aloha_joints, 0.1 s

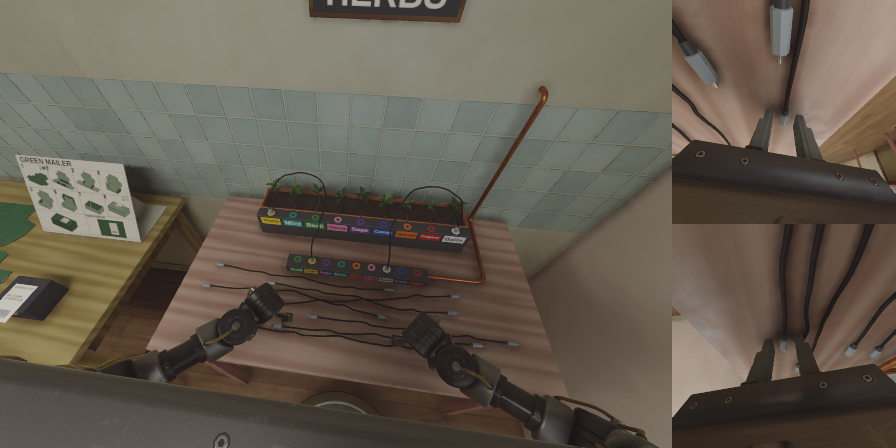R joints 11 28 -64 103 16 -105 -57, 339 -258 16, 10 -46 -88, 98 20 0, 28. L joints 5 27 -48 101 13 -106 -65, 341 306 17, -2 47 -88, -99 11 9, 28. Torso joints 933. Base. Camera 125 9 803, 62 8 -78, 12 -99 0
[0.089, 0.479, -0.839, 1.765, 0.227, -1.853, -1.133, 0.26, 0.193, 0.488, -1.113, 1.790, 0.284, -1.826, -1.003, 0.26, 0.933, 0.000, 0.000, 0.000]

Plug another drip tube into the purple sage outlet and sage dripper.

[0.088, 0.477, -0.838, 1.761, 0.227, -1.848, -1.134, 0.26, 0.191, 0.487, -1.111, 1.783, 0.284, -1.819, -1.005, 0.26, 0.933, 0.000, 0.000, 0.000]
